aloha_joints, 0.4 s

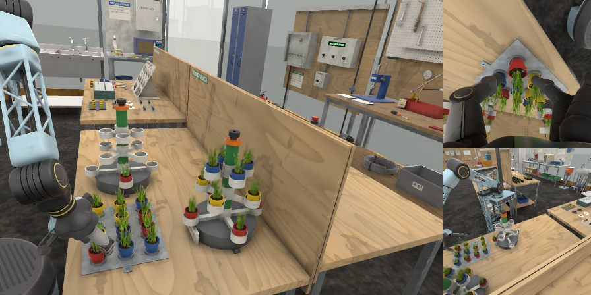R joints 72 53 -19 88 49 60 134, 248 -710 830, 42 14 -90, -31 95 0, 59, tips 0 -43 176, 30 125 157, 0 40 178, -30 125 157. Torso joints 476. Camera -14 -1368 1408, 69 62 -37, 69 -72 10
[1.251, 0.918, -0.338, 1.533, 0.860, 1.039, 2.345, 0.39, 0.000, -0.043, 0.176, 0.030, 0.125, 0.157, 0.000, 0.040, 0.178, -0.030, 0.125, 0.157, 0.476]

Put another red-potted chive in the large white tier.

[1.253, 0.931, -0.334, 1.533, 0.867, 1.028, 2.337, 0.36, 0.000, -0.039, 0.176, 0.030, 0.124, 0.157, 0.000, 0.037, 0.178, -0.030, 0.124, 0.157, 0.475]
